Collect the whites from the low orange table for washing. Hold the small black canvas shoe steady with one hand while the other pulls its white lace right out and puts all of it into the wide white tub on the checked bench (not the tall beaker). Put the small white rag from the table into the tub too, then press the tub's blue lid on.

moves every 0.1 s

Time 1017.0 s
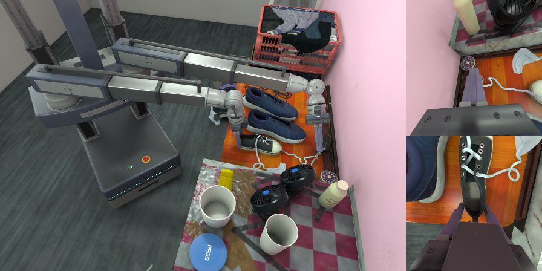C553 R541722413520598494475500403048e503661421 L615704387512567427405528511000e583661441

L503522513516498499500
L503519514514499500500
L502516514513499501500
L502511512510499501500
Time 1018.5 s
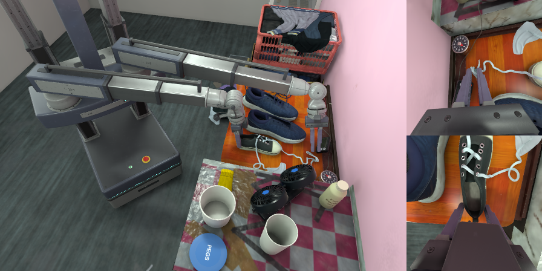C553 R541722413520598494475500403048e503661421 L616713394513582445404525515012e584661437

hold
hold
hold
L499495501497500499510
L498491502494500499500
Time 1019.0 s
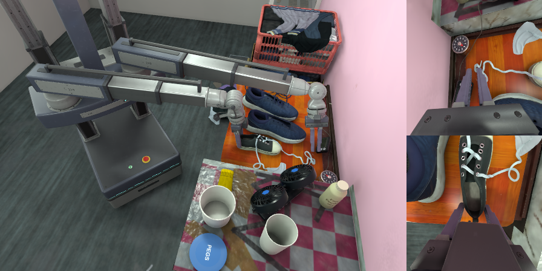C553 R541722413520598494475500403048e503661421 L616713394513582444404525515012e584661437

L494485504490501500500
L488481506487502502500
L476482509488504506500
L464486511491506510500
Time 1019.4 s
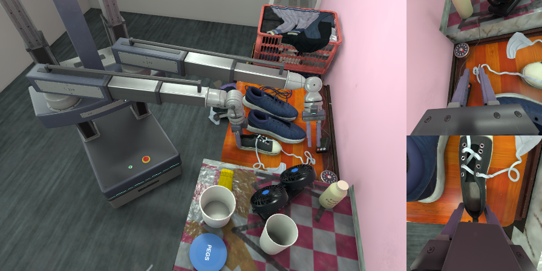C553 R541722413520598494475500403048e503661421 L612707397509573432404524513022e582661446

L455490511494508514500
L451493513497508516500
L451495512500509517500
L451497511503509516500
